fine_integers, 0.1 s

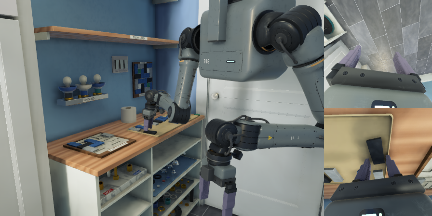R 114 -608 39, 9 -12 -99, 77 64 0, 45. L 268 218 55, 9 5 -99, 2 100 5, 94. Base. Camera 677 685 465, -45 -87 -21, -89 46 0
11430,-60771,3896,12751,27193,-1024,4486,26780,21812,5543,337,30523,736,9400,0,0,0

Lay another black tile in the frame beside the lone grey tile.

11443,-60720,2860,12758,27193,-894,4486,26750,21838,5543,339,30526,741,9400,18,9,0
